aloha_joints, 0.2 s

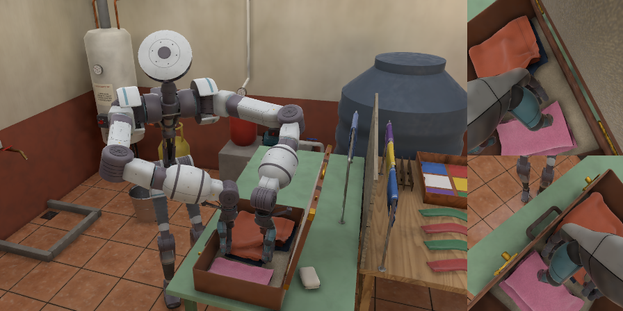R joints 107 15 -107 88 87 -72 -81, 697 57 74, 54 -26 -80, -73 33 -60, 35, tips 21 30 153, 30 86 155, 6 86 155. L joints 111 37 -113 84 92 -68 -165, 809 201 76, 51 -31 -80, 68 -42 60, 36, tips 21 -30 153, 30 -86 155, 6 -86 154. Torso joints 495. Base. Camera 1891 -311 1114, -85 30 -44, 34 94 -2
[1.943, 0.649, -1.969, 1.470, 1.614, -1.181, -2.876, 0.30, 0.021, -0.030, 0.153, 0.030, -0.086, 0.155, 0.006, -0.086, 0.154, 1.875, 0.255, -1.874, 1.537, 1.525, -1.256, -1.412, 0.30, 0.021, 0.030, 0.153, 0.030, 0.086, 0.155, 0.006, 0.086, 0.155, 0.495, 0.000, 0.000, 0.000]

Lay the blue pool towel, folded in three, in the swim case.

[1.946, 0.659, -1.969, 1.481, 1.615, -1.190, -2.875, 0.30, 0.021, -0.030, 0.153, 0.030, -0.087, 0.154, 0.006, -0.086, 0.154, 1.872, 0.253, -1.865, 1.537, 1.539, -1.262, -1.415, 0.30, 0.021, 0.030, 0.153, 0.030, 0.086, 0.155, 0.006, 0.086, 0.155, 0.495, 0.000, 0.000, 0.000]
